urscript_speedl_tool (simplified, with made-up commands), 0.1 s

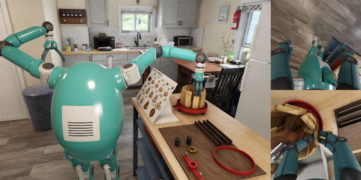R 414 440 1087, 0 100 -2, -9 -2 -100, 10, tips 0 -13 145, 12 15 147, -12 13 146. L -591 267 1255, 0 100 0, 76 0 65, 126, tips 0 75 145, 12 -74 147, -12 -74 147. Base. Camera 605, 0 36 93, 100 -1 0

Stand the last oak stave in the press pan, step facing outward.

right: speedl(in_tool([0.004, 0.011, -0.081, 0.00, 0.00, 0.00]), a=5)
right: rq_move(226)
right: set_thumb([0.000, -0.015, -0.001])
right: set_index([0.000, 0.000, 0.000])
right: set_middle([0.000, 0.012, 0.000])
left: speedl(in_tool([0.000, 0.000, 0.000, 0.00, 0.00, 0.00]), a=5)
left: rq_move(0)
left: set_thumb([0.000, 0.000, 0.000])
left: set_index([0.000, 0.000, 0.000])
left: set_middle([0.000, 0.000, 0.000])
set_base([0.000, 0.000, 0.00])
